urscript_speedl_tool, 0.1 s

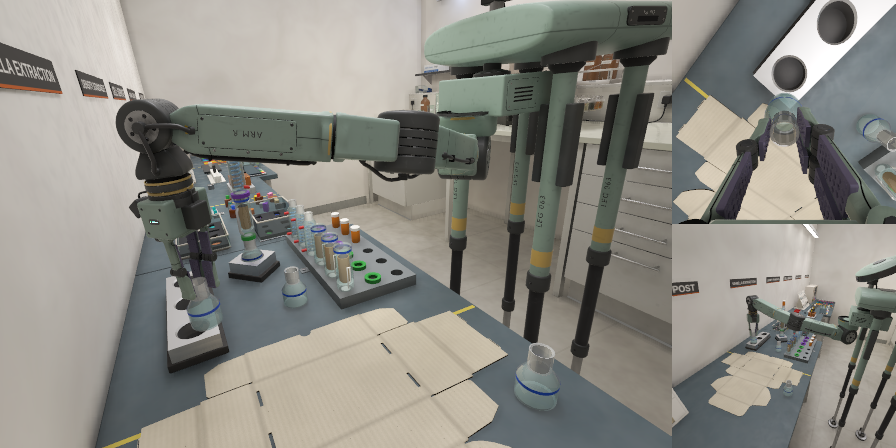R -249 268 489, 1 100 1, 37 -1 93, 28. Base. Camera 1200, -3 36 93, 100 8 0

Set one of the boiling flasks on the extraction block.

speedl(in_tool([0.142, 0.019, 0.027, 0.00, 0.00, 0.00]), a=5)
rq_move(204)
set_base([0.000, 0.000, 0.00])
